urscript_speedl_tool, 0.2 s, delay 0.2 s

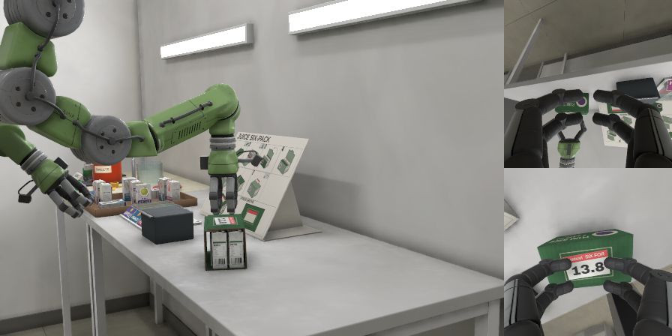R -69 272 1309, 0 100 0, -4 0 -100, 42, tips 18 -29 130, 18 29 131, -18 29 131, -18 -29 131. L -397 264 1334, 69 72 10, -15 0 99, 12, tips 18 14 131, 18 -14 130, -18 -15 130, -18 15 130. Base. Camera 387, 0 13 99, 100 2 0

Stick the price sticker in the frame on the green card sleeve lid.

speedl(in_tool([0.001, 0.002, -0.124, 0.00, 0.00, 0.00]), a=5) # right
rq_move(170) # right
set_thumb([0.000, 0.000, 0.000]) # right
set_index([0.000, 0.000, 0.000]) # right
set_middle([0.000, -0.006, -0.001]) # right
set_ring([0.000, 0.000, 0.000]) # right
speedl(in_tool([0.000, 0.000, 0.000, 0.00, 0.00, 0.00]), a=5) # left
rq_move(229) # left
set_thumb([0.000, 0.000, 0.000]) # left
set_index([0.000, 0.000, 0.000]) # left
set_middle([0.000, 0.000, 0.000]) # left
set_ring([0.000, 0.000, 0.000]) # left
set_base([0.000, 0.000, 0.00])
